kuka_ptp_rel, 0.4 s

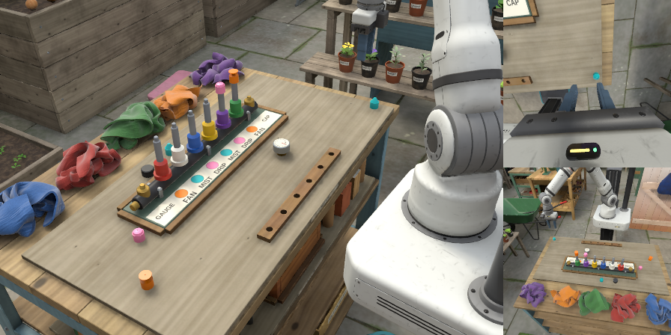R joints 45 29 99 0 51 -52, 442 -384 183, 0 0 -100, 12 -99 0, 37. Torso joints 537. Base. Camera -104 746 752, 51 -61 -61, -78 -62 -4

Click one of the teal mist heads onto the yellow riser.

PTP_REL {A1 3.82, A2 7.59, A3 1.30, A4 -0.02, A5 -8.91, A6 -3.77}
